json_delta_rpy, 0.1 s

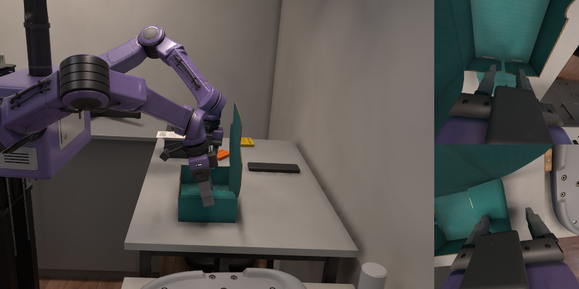R 533 -111 88, 27 2 -96, 9 -100 1, 80. L 506 128 81, -6 0 -100, -100 -6 6, 46. Base. Camera 579 -1175 603, -3 94 -33, 100 5 6

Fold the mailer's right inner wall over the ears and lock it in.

{"right": {"position": {"x": 3.4, "y": -4.2, "z": -13.3}, "rotation": {"roll": -2.7, "pitch": -4.8, "yaw": -0.3}, "grip": 0.77}, "left": {"grip": 0.51}}
